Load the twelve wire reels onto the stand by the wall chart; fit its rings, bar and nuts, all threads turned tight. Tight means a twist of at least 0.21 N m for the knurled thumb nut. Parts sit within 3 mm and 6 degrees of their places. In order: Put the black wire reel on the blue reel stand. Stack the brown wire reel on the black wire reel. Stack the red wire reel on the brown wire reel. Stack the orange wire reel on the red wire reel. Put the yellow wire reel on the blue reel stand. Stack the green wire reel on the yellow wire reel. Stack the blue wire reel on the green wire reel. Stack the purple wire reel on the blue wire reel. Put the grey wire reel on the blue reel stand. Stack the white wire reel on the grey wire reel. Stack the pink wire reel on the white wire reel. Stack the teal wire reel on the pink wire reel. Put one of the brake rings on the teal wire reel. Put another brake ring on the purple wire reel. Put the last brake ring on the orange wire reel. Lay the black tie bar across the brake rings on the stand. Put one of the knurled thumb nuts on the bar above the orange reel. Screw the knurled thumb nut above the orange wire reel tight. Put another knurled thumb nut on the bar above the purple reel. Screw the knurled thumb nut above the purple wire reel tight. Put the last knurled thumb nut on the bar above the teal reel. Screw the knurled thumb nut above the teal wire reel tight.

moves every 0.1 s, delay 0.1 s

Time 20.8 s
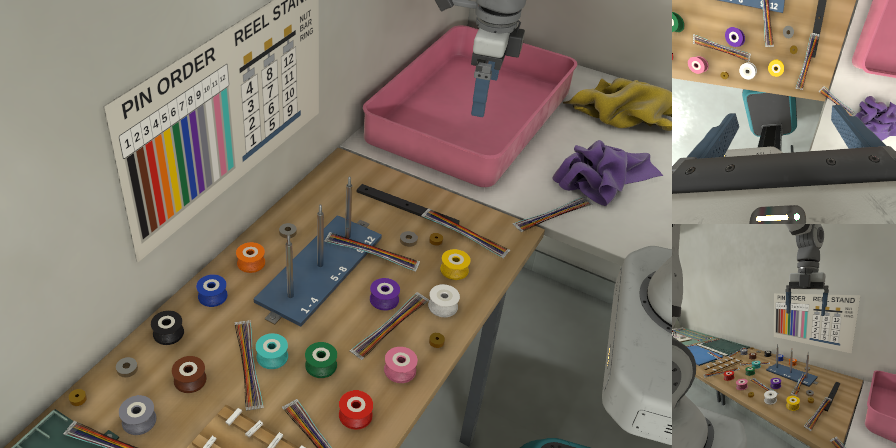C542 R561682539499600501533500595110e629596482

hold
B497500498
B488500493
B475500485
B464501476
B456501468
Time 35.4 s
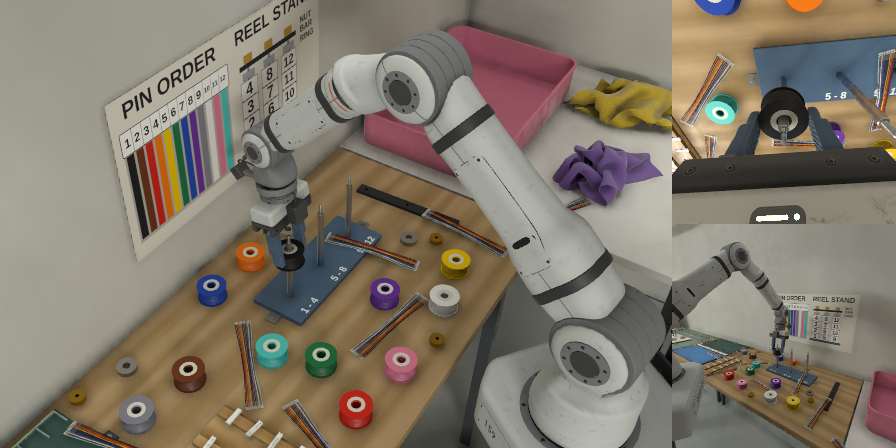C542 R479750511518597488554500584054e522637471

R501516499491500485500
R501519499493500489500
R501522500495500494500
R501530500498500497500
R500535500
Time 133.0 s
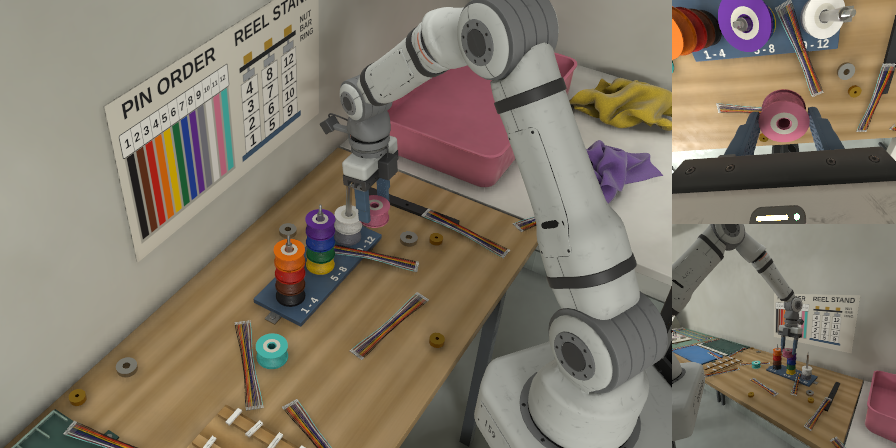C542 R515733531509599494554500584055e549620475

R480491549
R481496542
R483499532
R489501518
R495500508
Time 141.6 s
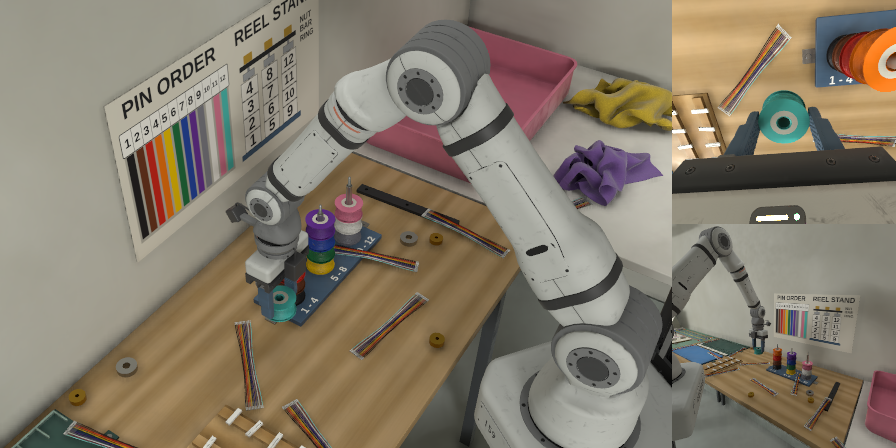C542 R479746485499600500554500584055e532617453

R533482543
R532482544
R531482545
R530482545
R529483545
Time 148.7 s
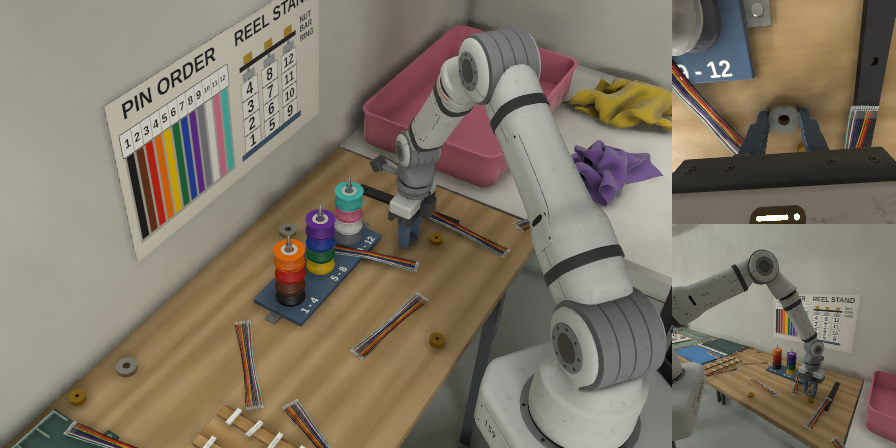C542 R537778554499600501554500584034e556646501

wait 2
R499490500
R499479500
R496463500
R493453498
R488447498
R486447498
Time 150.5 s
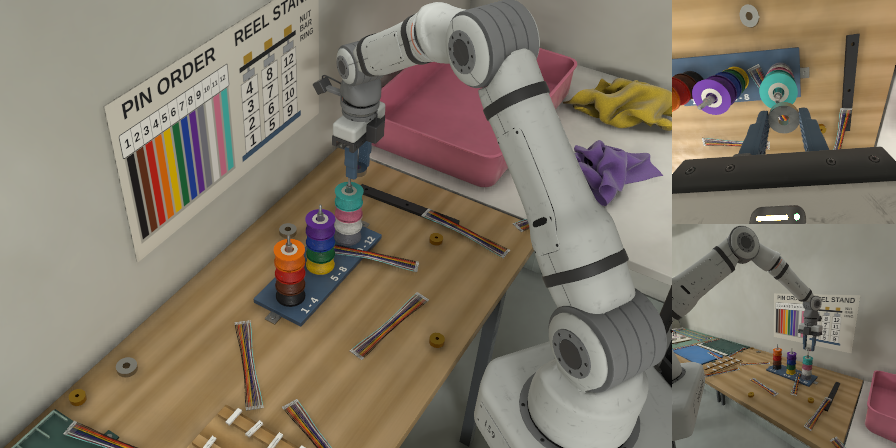C542 R506734553500600501554500584034e547629484

hold
hold
hold
R500501500
R500503500
R500506500
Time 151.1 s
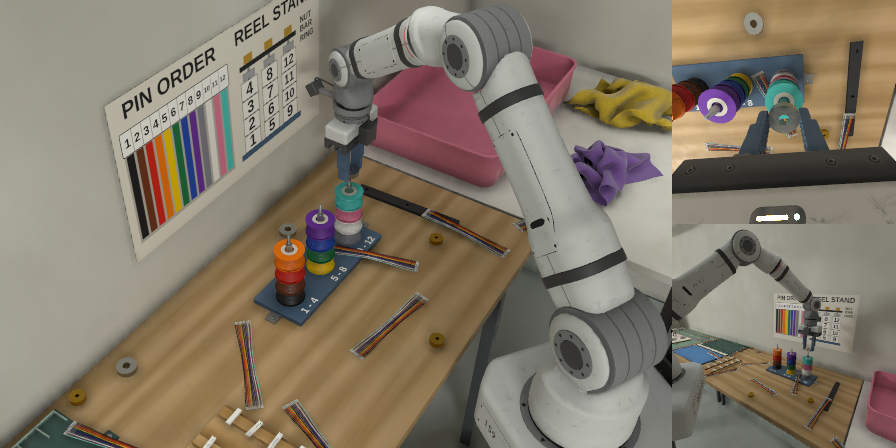C542 R506735553499600501554500584034e546629484

R500506500
R500506500
R500505500
R500506499
R500506500
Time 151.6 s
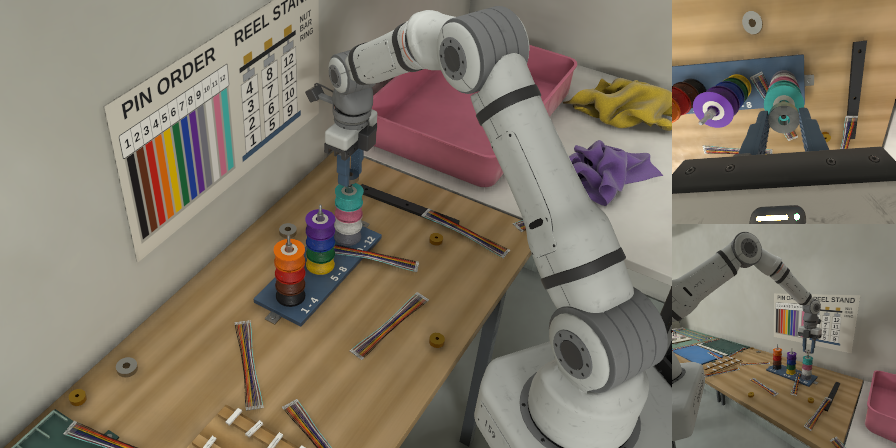C542 R506738553499600501554500584034e546631485

R500506500
R500506500
R501506499
R500506500
R500506500
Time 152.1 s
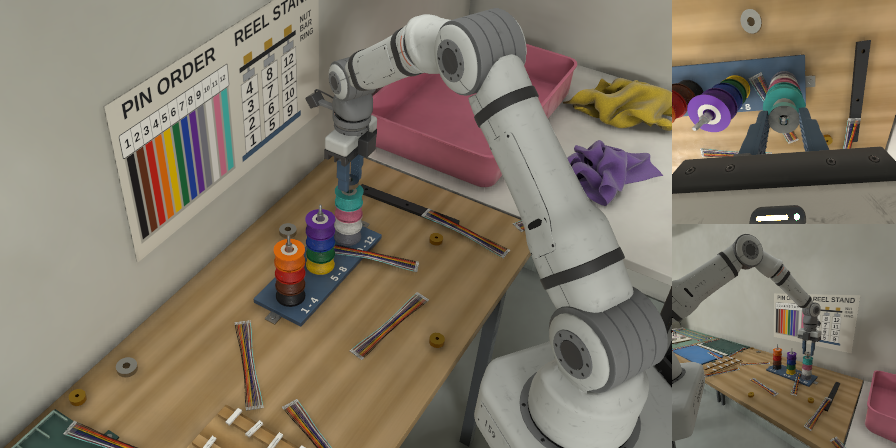C542 R506741553499600501554500584034e545632486

R500506500
R500506500
R500505500
R500505500
R500504500
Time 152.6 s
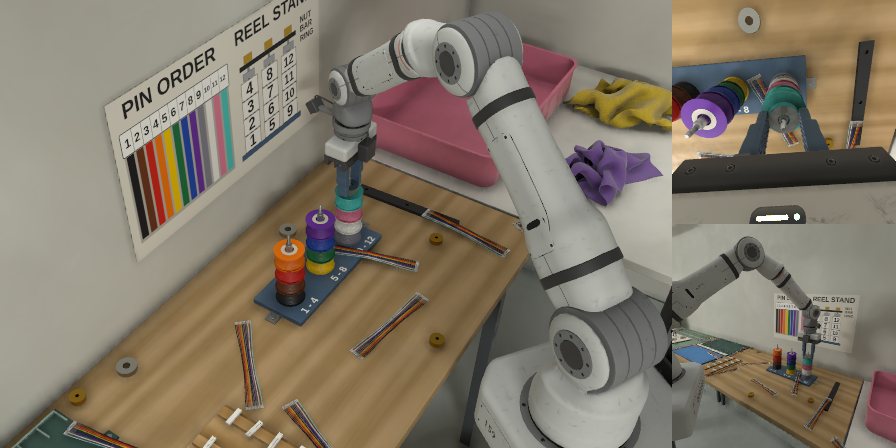C542 R506744553499600501554500584034e545634487

hold
R500500500
hold
hold
R500500500500500500515
hold
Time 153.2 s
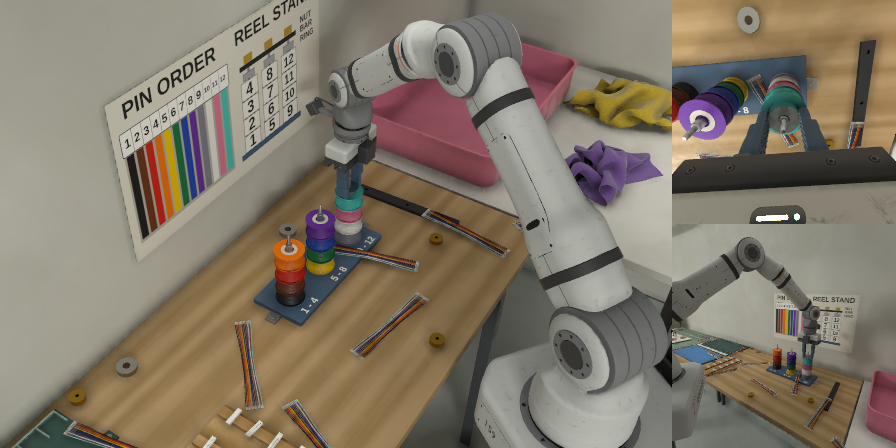C542 R506745553499600501554500584038e545634487

hold
hold
hold
R500493500
R500483500
R495473501500502500500
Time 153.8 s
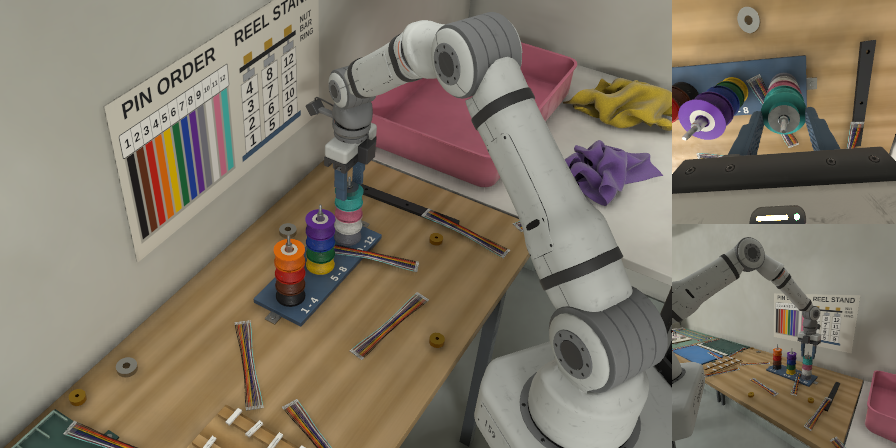C542 R506743553499600501554500584049e545633486

R488469502500506500500
R477480504500511500500
R468497505500515500500
R466518506499518500500
R469531506500519500500
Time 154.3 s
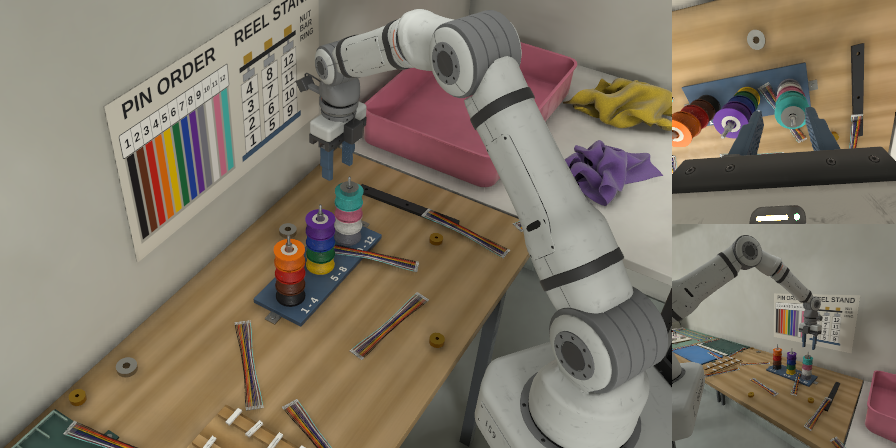C542 R496735555499600501567500574049e540636486

R474537505500519500500
R475538504500519500500
R475539504500520500500
R474540504500520500500
R476539504501519501500
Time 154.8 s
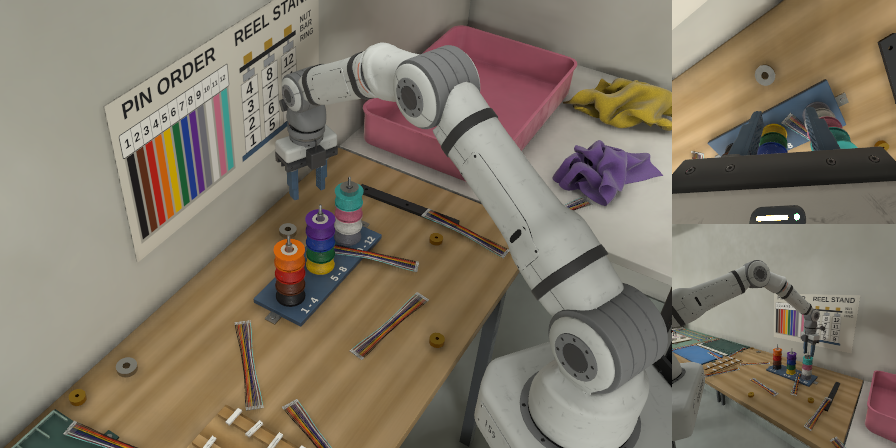C542 R482754557500600500588500547049e530654492

R479537504501518501500
R485532503500515500500
R492525501500511500500
R497516501500507500500
R500507500
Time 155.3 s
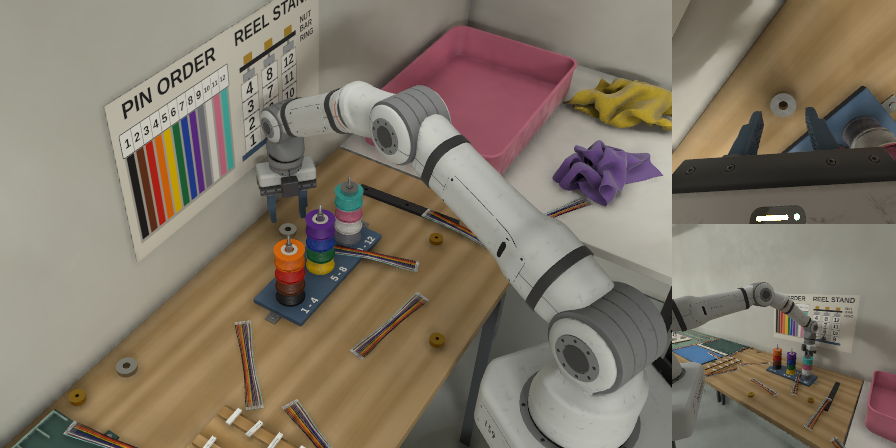C542 R475770559500600500597500523049e525669494

hold
R500500500
hold
hold
R500508500
R500515501
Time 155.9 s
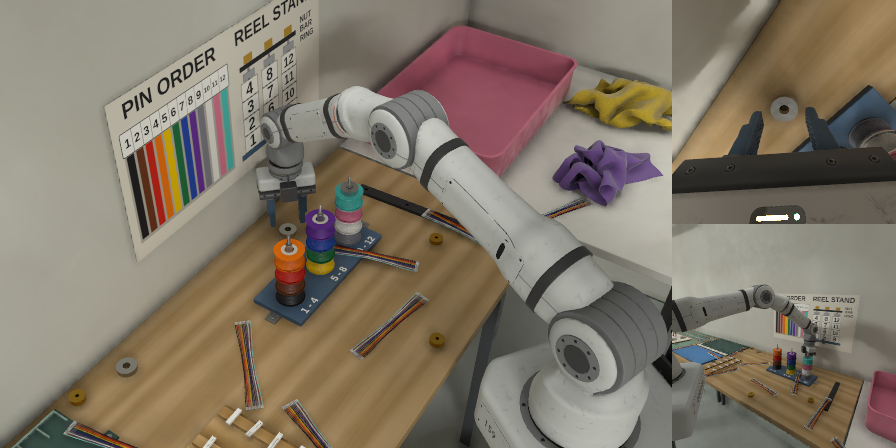C542 R474771559500600500598500521049e525670494

R500518501
R500515500
R500508499
hold
hold
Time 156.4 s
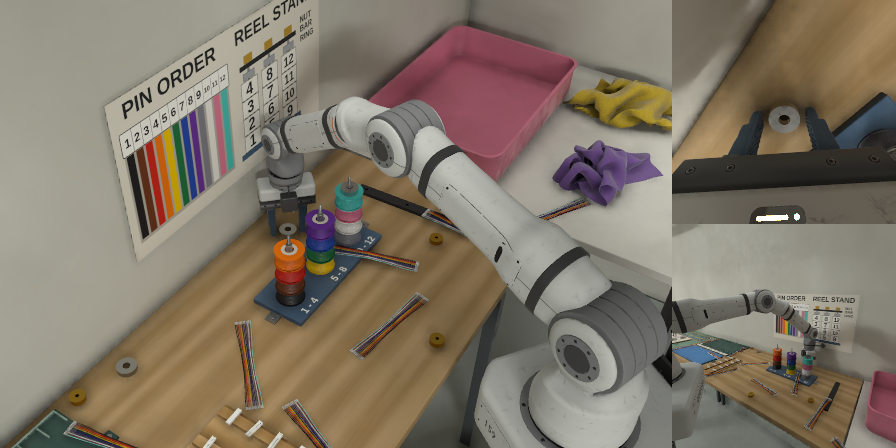C542 R474778559500600500598500521049e524674495

R500500500500501500478
hold
hold
hold
hold
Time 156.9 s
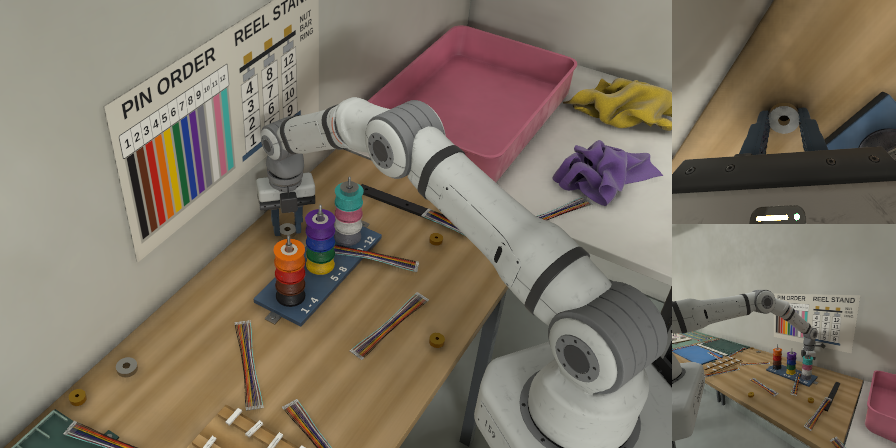C542 R474778559500600500598500520033e524674495

hold
R501500500500500500494
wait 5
R500493500500498500500
R500484500500495500500
R500469500500490500500
R501457499500487500500
R503449496500485500500
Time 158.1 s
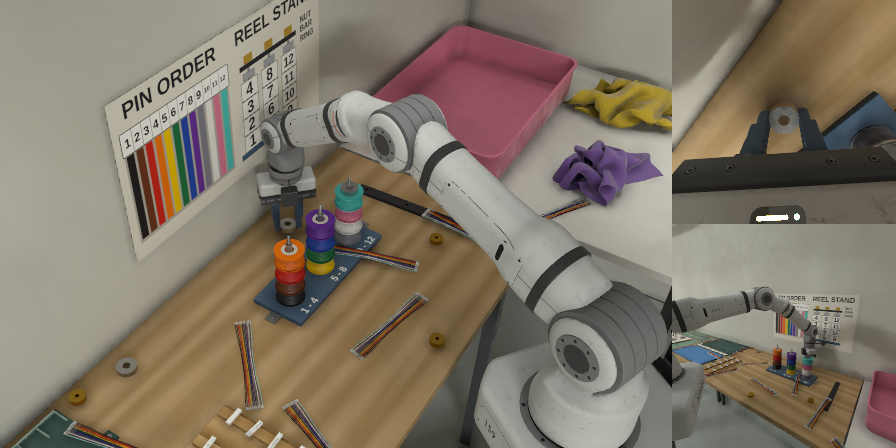C542 R475767559500600500595500532033e526666494

R506447492500484500500
R510447488500483500500
R512448486500483500500
R513449484500483500500
R514452482499483500500
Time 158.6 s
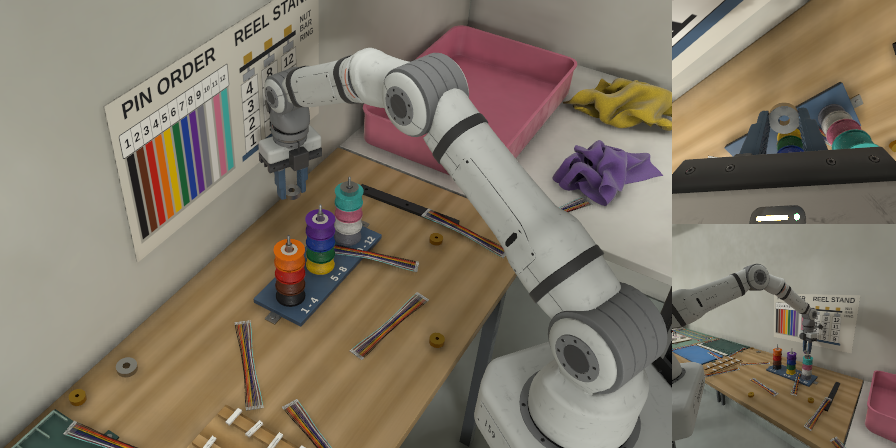C542 R479744554499600501583500555033e532644486

R516462476499482500500
R519475471500482500500
R521492466500483499500
R520504466500485499500
R517511471499488500500
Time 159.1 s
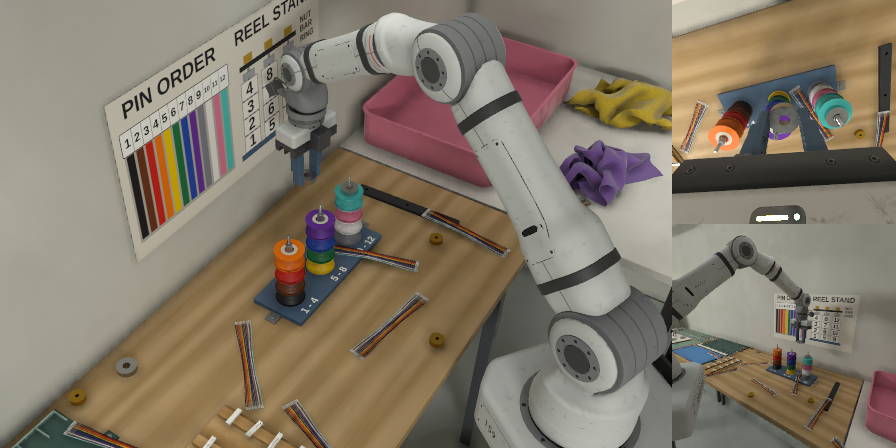C542 R488731540499600501563500578033e539627476

R512509478500492500500
R507505487500496500500
R503502494500498500500
hold
hold
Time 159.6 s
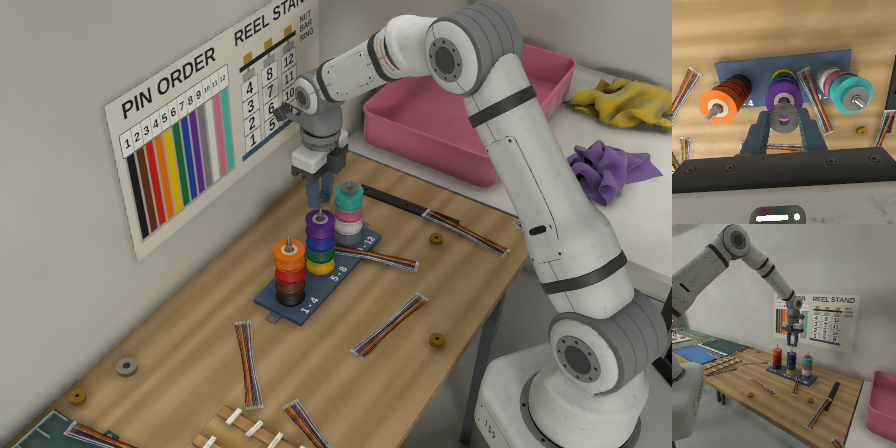C542 R492734532499600501555500584033e541623473

hold
hold
R499501500
R500503500
R500505500
R500506500
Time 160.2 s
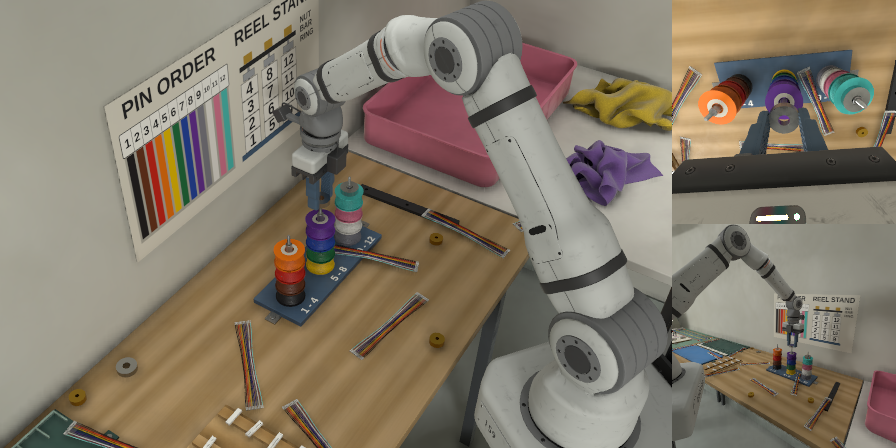C542 R492735532499600500555500584033e540624473

R500506500
R500506500
R500506500
R500506500
R500506500
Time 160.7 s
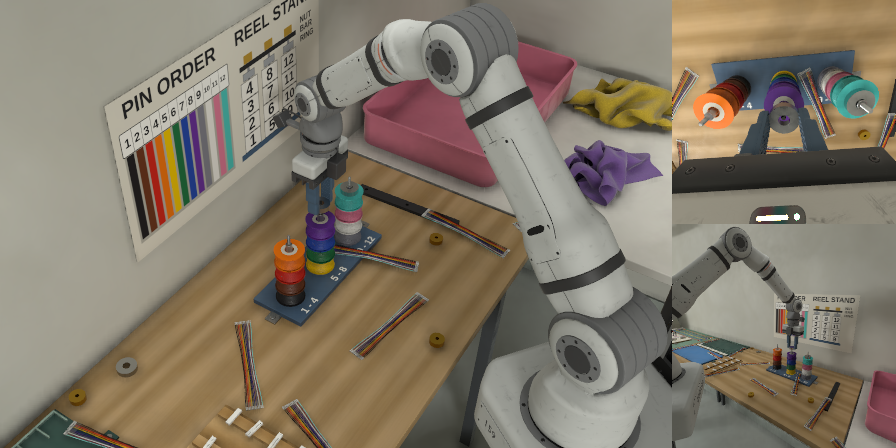C542 R492738532499600500555500584033e539625474

R500506500
R500506500
R500506500
R500506499
R501506499
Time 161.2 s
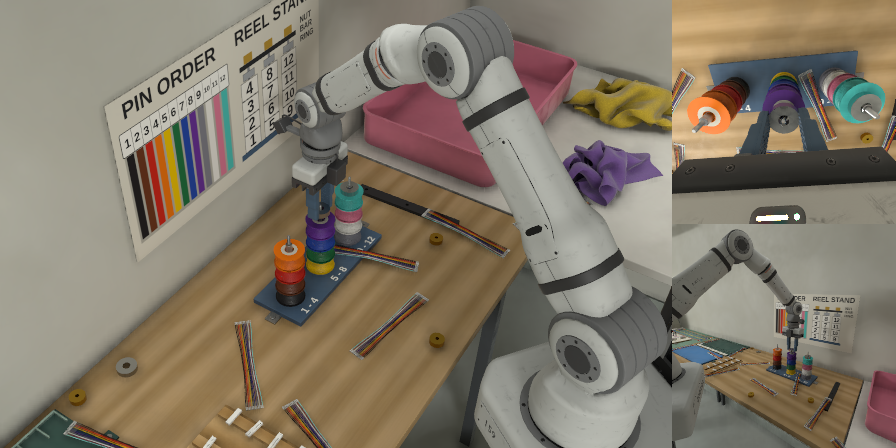C542 R492742532499600500555500584033e539627475

R500506500
R500506500
R500505500
R500504500
hold
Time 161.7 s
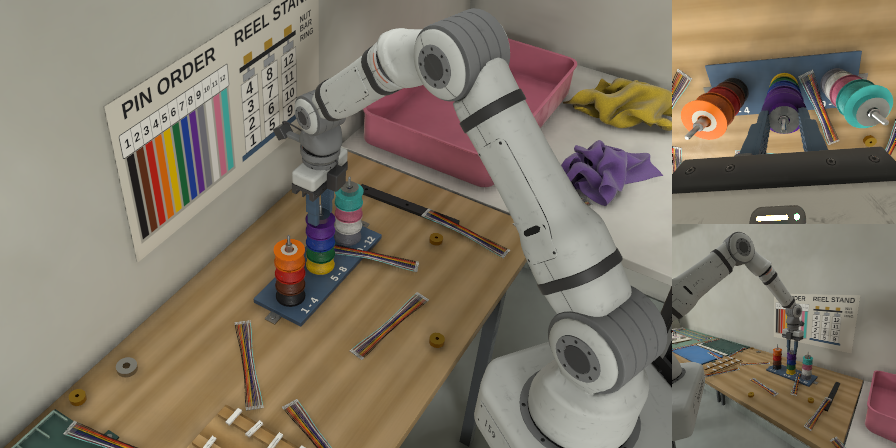C542 R492745532499600500555500584033e538628476

hold
hold
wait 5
R500500500500500500516
hold
hold
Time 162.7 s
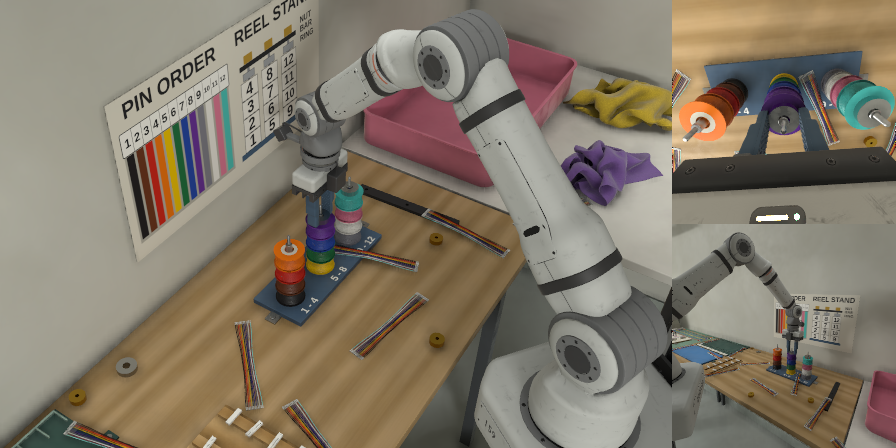C542 R492745532499600500555500584048e538628476

hold
R500497500
R500487500
R499477499
R494471495
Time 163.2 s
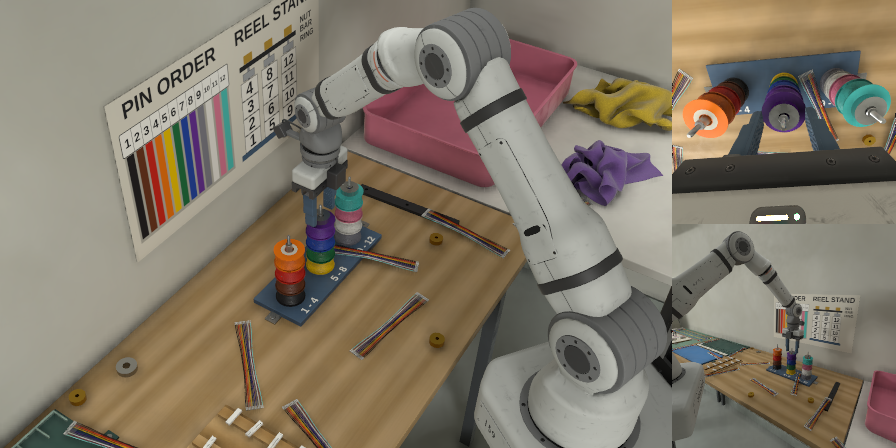C542 R492740532499600501555500584049e539626475

R485474488
R472486479
R462501471
R457512467501500501500
R457517466
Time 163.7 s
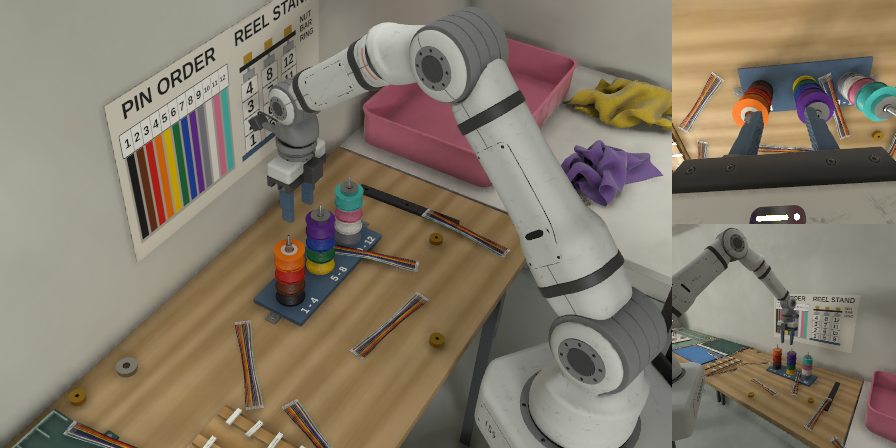C542 R478736521499600501555500584049e533625468

R458519466
R458519467500500501500
R457519468
R457519467500500502500
R457519467
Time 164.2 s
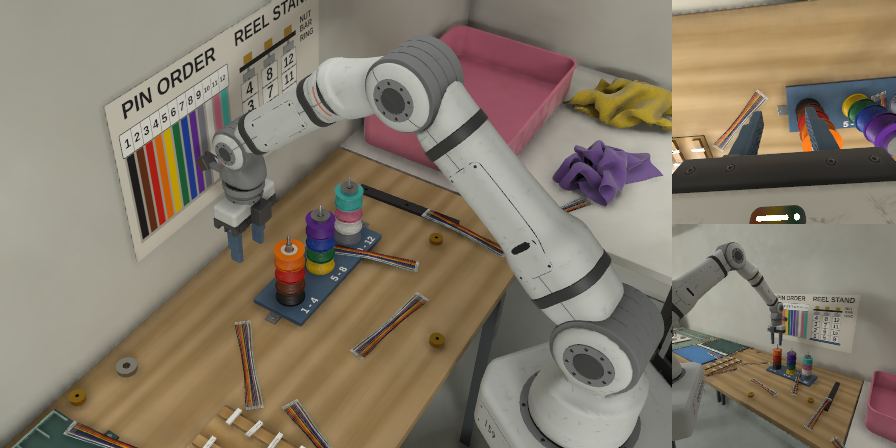C542 R456745505497600502555500584049e520633462

R458519467501500501500
R458518467501500501500
R458518467
R458518467500500502500
R458519467
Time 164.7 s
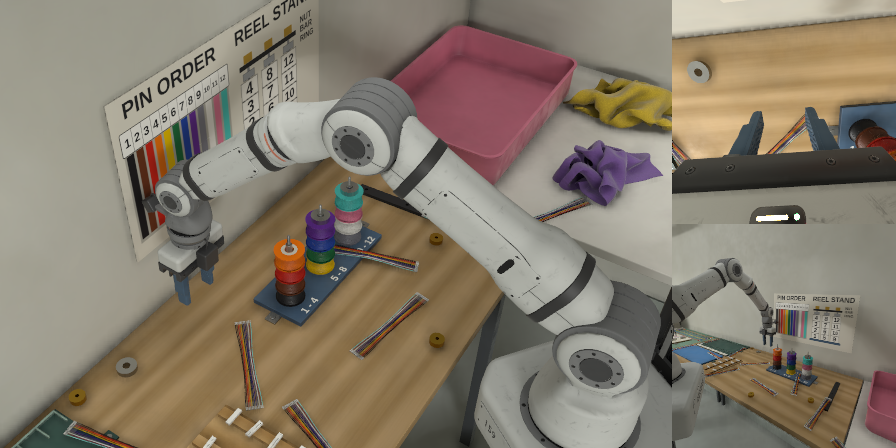C542 R435755488496600503555500584049e506644455

R457519467
R458519467501500501500
R458519468
R462519470501499502500
R472522478
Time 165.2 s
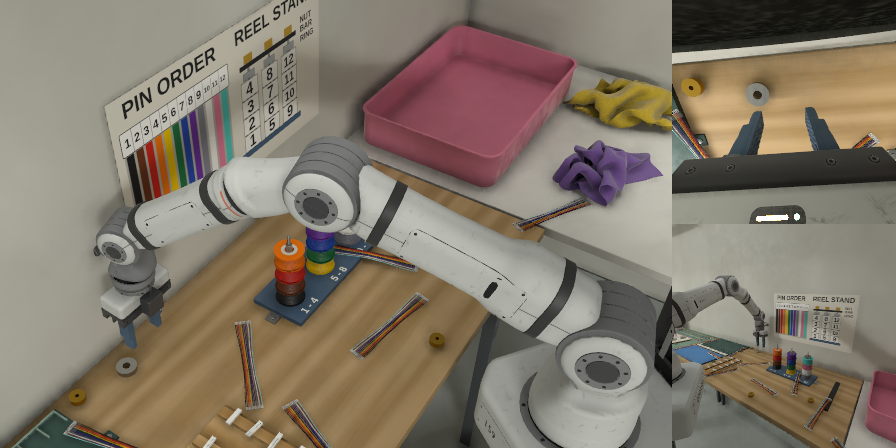C542 R414764472495600504555500584049e495662446

R484522487
R493515495
R498507499
hold
hold
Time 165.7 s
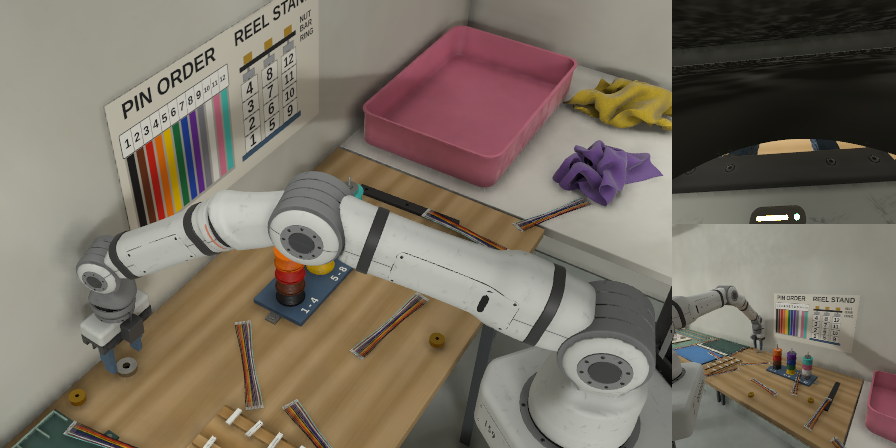C542 R409771469493600504554500584049e492669444

R500499501
hold
hold
R500505500
R500512500
R500517500
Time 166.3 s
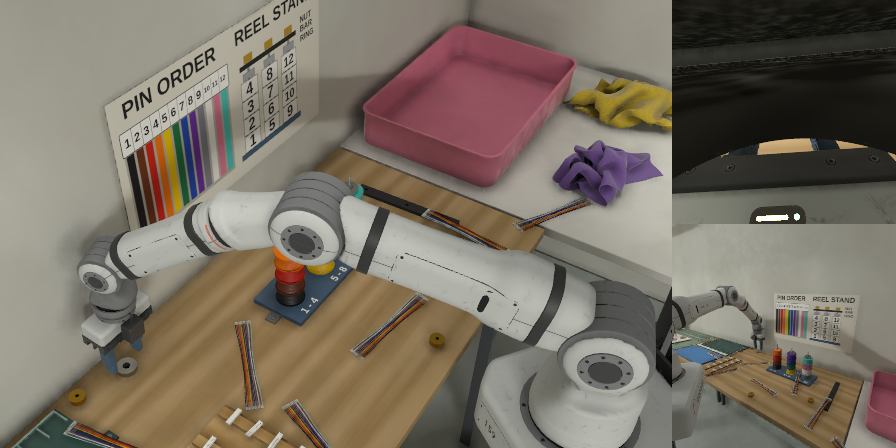C542 R409774469494600504554500584049e491671444

R500516500
R500510500
R500504501
hold
R501500500500501500478
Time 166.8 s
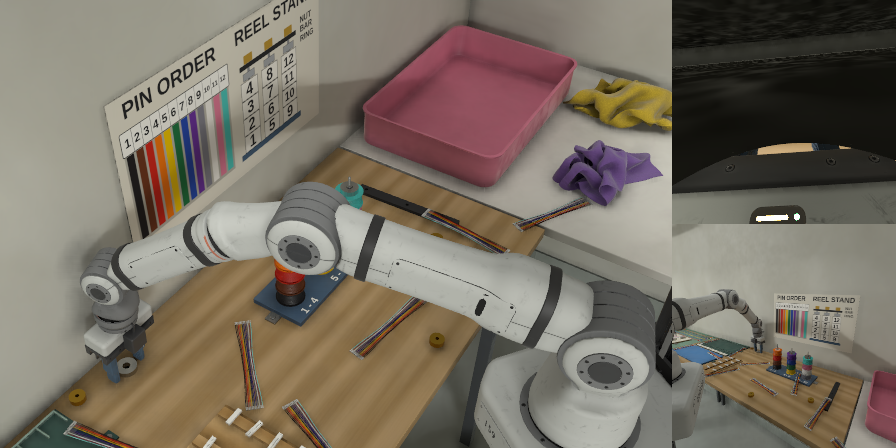C542 R409777469493600504554500584049e491674445

hold
hold
hold
hold
hold
R500489500
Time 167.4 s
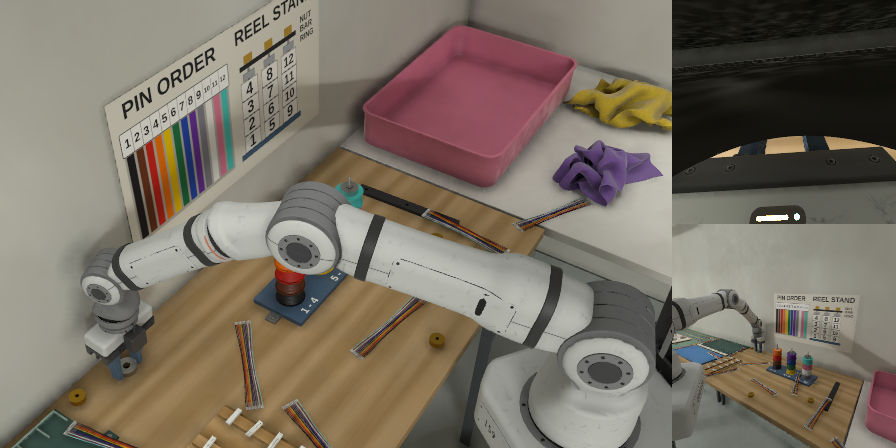C542 R409777469494600504555500584035e491674445

R500477500
R500459501
R503450502
R511446507
R522451513
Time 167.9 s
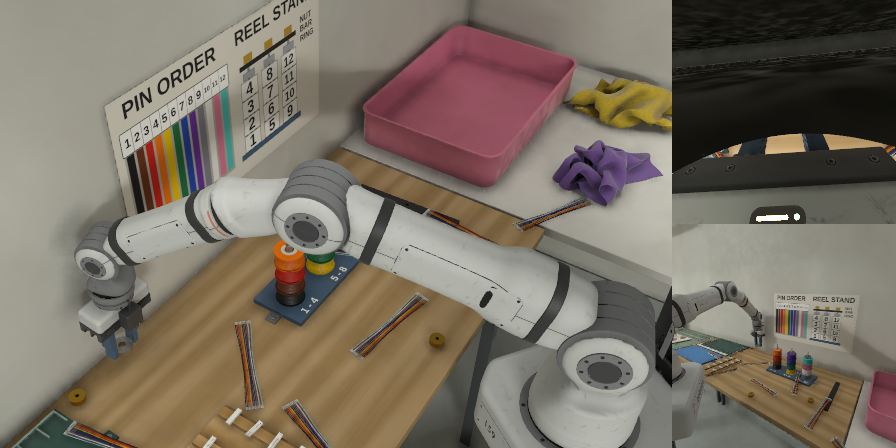C542 R411759470493600504555500584035e495660444

R534462521
R542472526
R546479529
R547481529
R547482528
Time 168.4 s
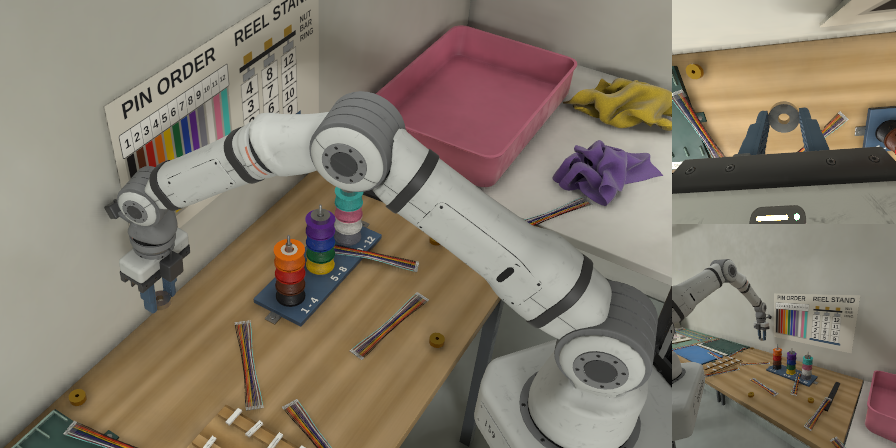C542 R431744482493600504555501584035e508638450

R547482528
R547482529
R547483529
R547485529
R547487530
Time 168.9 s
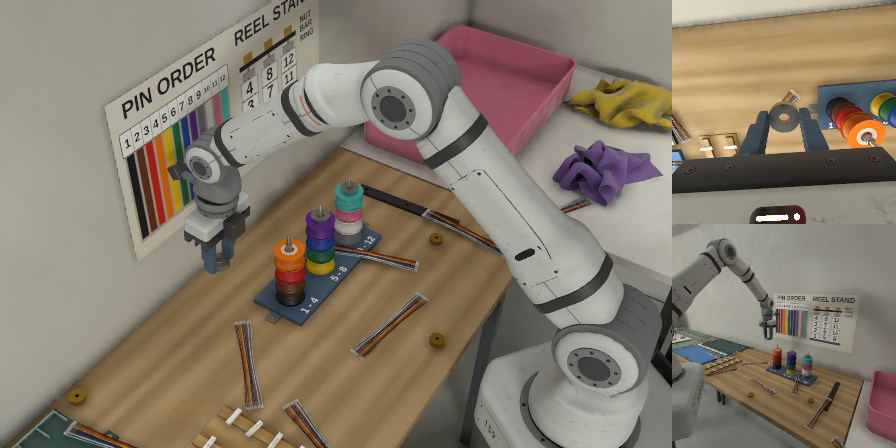C542 R455736497493600504555501584035e524625455

R548491530
R548495529
R541499525
R532501520
R519501512
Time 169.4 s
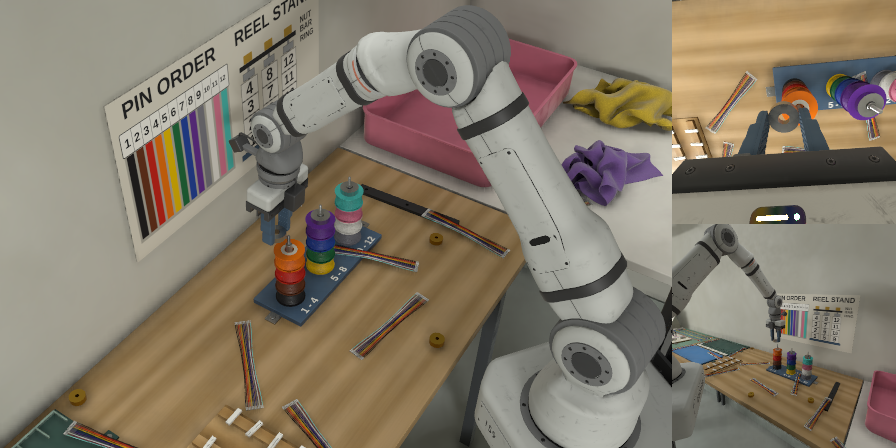C542 R476734510493600504555500584035e535618460

R509500505
R503500501
hold
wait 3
R500501500
R500503500
